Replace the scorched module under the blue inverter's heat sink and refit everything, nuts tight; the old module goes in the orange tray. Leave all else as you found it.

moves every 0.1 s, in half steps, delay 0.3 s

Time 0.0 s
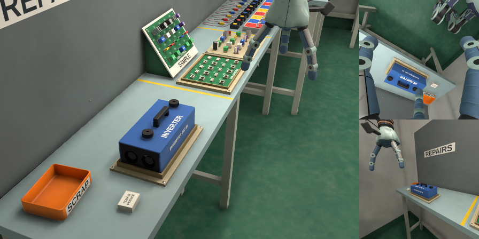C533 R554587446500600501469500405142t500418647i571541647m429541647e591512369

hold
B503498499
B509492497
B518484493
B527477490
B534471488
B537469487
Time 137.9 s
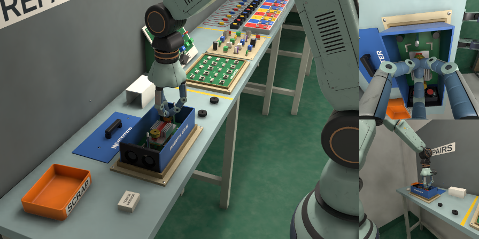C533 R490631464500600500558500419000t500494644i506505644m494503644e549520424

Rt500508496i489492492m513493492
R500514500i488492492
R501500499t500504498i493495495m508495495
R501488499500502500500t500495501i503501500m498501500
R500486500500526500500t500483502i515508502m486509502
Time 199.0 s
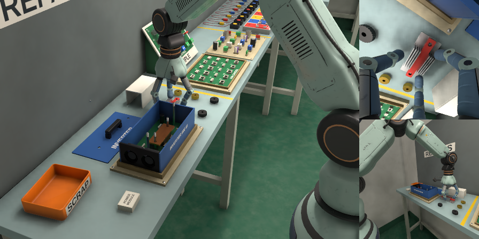C533 R491644503500600500408500539060t500462646i533519647m467519647e538535446

R490436434500500497500i497498500m503498500
R485464409498500496500t500504499i495496498m505497498
R482488398497498494500t500501500i501500500m501500500
R482500392t500499500i501500500
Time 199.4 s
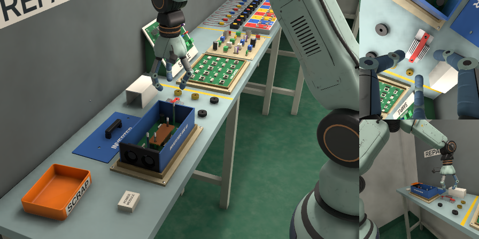C533 R491627499500600500408500539055t500465646i530518647m469518647e543529440

R482502392497500497500m498501501
R483502393496500496500
R484510402497500494500
R489542431
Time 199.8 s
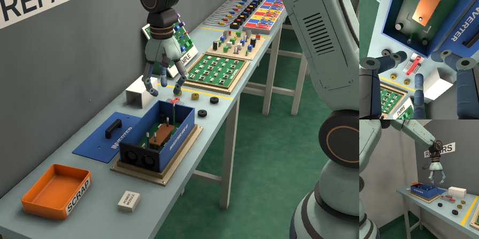C533 R487623478503600499408503539050t500467646i529516646m472516646e546523429

R495570463
R498566487
R499544499
R500522500
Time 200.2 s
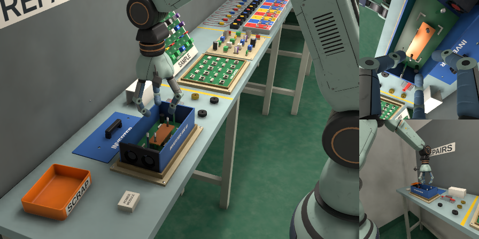C533 R484626458506600499408506539052t500466646i529517646m471517647e547521423

hold
hold
hold
R500512500
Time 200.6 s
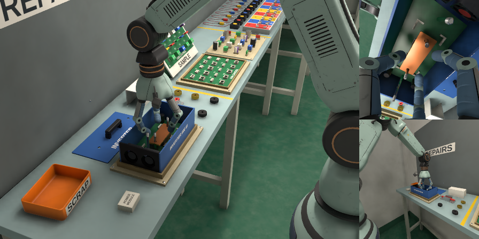C533 R484637456506600498408506539052t500466646i529517646m471517647e542524425

R501522501
R501524501
R500520500
hold
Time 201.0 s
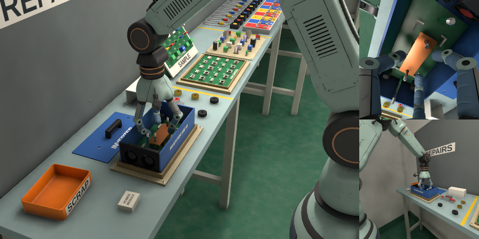C533 R484639456506600498408506539052t500466646i529517646m471517647e542524425

R500504500
Rt500504500i496498500m505498500
hold
Rt500504500m505498500
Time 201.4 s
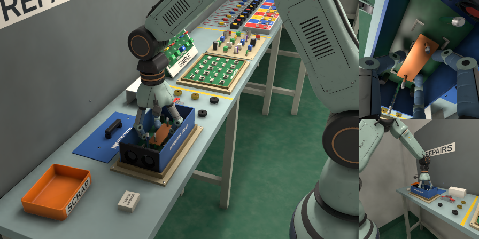C533 R484642456506600498408506539052t500466646i529517646m471517647e540525426

Rt500501499m502498499
Rt500504499i495496498m505496498
Rt500505499i494496498
R500498500t500507499i494496498m505496498
R500496500t500507498
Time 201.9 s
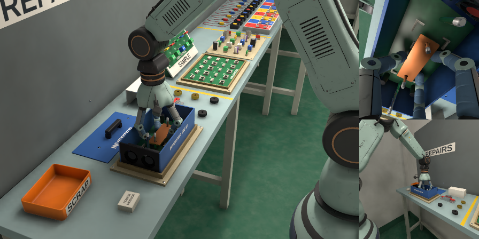C533 R484642456506600498408506539046t500468647i526516647m475516647e540525426

R500494500i497495499m504495498
R500490500
R500488500i498495499
R500488500i496496498m505496498
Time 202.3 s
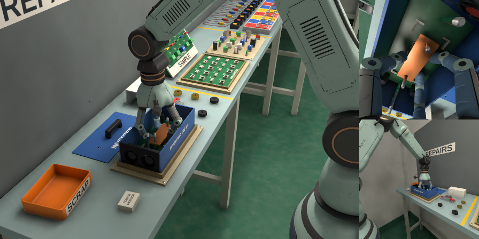C533 R484642456506600498408506539042t500469647i523515646m477515646e540525426

R500486500
hold
Rm503496499
hold
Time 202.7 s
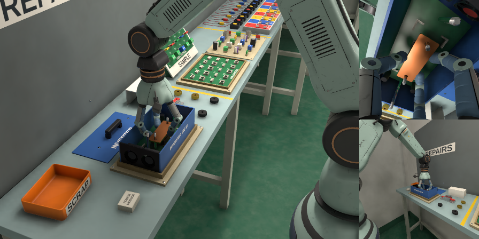C533 R484640456506600498408506539041t500469646i523515646m477515646e541525425

hold
R500486500
R500472500
R500466500i498496499m502495499
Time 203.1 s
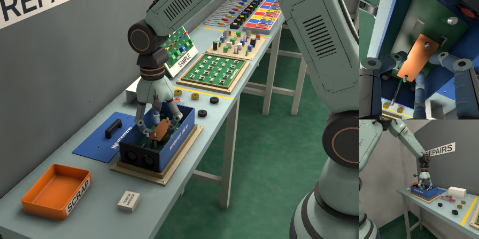C533 R484639456506600498408506539040t500469646i522515645m479515645e542524425

R497462500
R486452506
R469448513i497496499m503496499
R442466526
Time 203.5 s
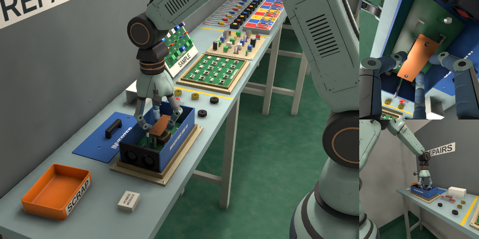C533 R484634456506600498408506539040t500469646i522515645m479515646e544523424

R418490534
R406500539
R404502537
R407510537
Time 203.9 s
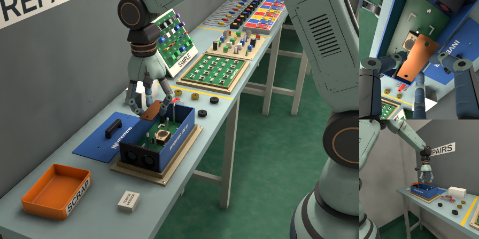C533 R477624459506600498408506539040t500469646i522515645m478515646e542524425

R417524535
R446550524
R475570510
R493560502
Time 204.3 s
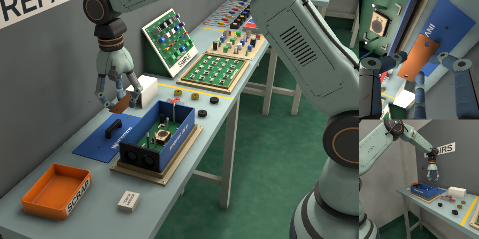C533 R457625467506600497408507539040t500469646i522515646m478515646e527537432

R500540500
R500518500
R500506500
hold
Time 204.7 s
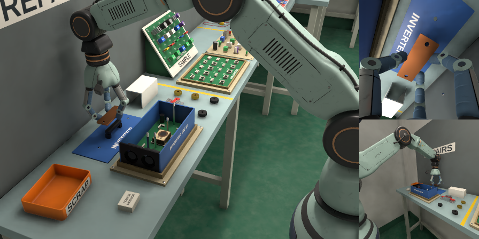C533 R449637470506600497408507539040t500469646i522515646m478515646e519547436

hold
R501500501
R501502501
R503506500
R504508501
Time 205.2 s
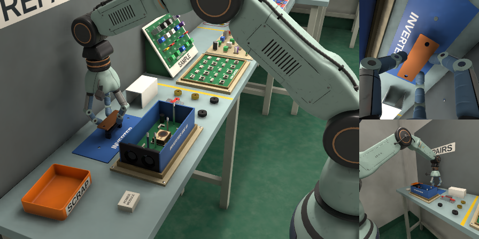C533 R449640471506600498408506539040t500469646i522515646m478515646e518547436

R504508501
R501508501
R500508500
R500508500
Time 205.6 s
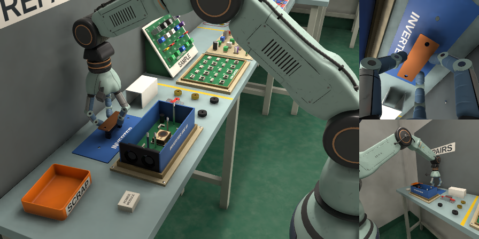C533 R450641471506600498408506539040t500469646i522515646m478515646e518547436

R500506500
R500506500
R500508500
R500500500
